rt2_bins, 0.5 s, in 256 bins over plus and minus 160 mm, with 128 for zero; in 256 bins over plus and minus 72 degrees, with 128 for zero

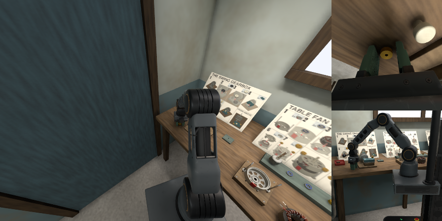R 508 -127 17, 0 -1 -100, -28 -96 1, 35. Base. Camera 20 141 650, 70 -22 -68, -30 -95 0

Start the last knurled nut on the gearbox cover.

0 128 128 128 128 128 128 255 128 128 128
